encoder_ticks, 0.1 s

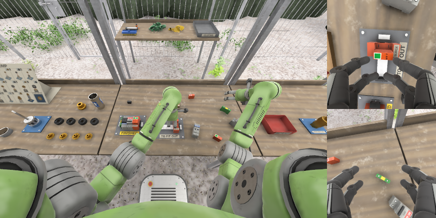R joints 33 -3 61 64 48 -109 106, 584 -461 167, 57 -10 -82, -18 -98 -1, 91, tips 18 -56 147, 18 51 147, -18 51 147, -18 -51 147. L joints -33 -14 84 37 49 -131 82, 455 -52 86, 4 -5 -100, -100 -2 -4, 47, tips 18 31 144, 18 -32 145, -18 -13 141, -18 12 141. Torso joints 718. Base. Head 0 54. Camera 106 -2 714, 58 0 -81, 0 -100 0
2427,2018,2743,2782,2598,805,3259,91,18,-56,147,18,51,147,-18,51,147,-18,-51,147,1674,1890,3009,2471,2607,556,2983,47,18,31,144,18,-32,145,-18,-13,141,-18,12,141,718,0,0,2048,2048,2667

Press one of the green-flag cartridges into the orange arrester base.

2382,2073,2744,2681,2535,731,3415,83,18,-49,147,18,47,147,-18,47,147,-18,-47,147,1766,1849,3015,2567,2699,492,3032,62,18,41,146,18,-37,146,-18,-34,146,-18,34,146,721,0,0,2048,2047,2667
